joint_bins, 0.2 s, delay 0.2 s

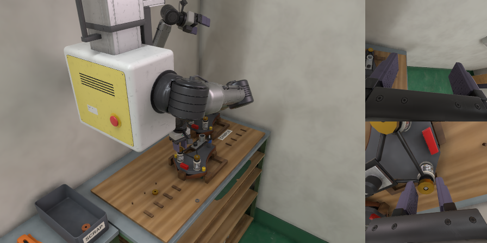R joints 73 1 -124 93 68 -59 -152, 359 58 158, 0 0 -100, -97 24 0, 36. L joints 59 13 -17 109 34 -90 43, 624 128 691, 82 -42 -39, -20 -85 49, 94. Torso joints 634. Base. Camera -518 -653 972, 68 53 -51, 61 -79 -1

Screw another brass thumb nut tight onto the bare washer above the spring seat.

128 128 128 127 129 128 127 43 128 128 128 128 128 128 128 255 128 128 128 128
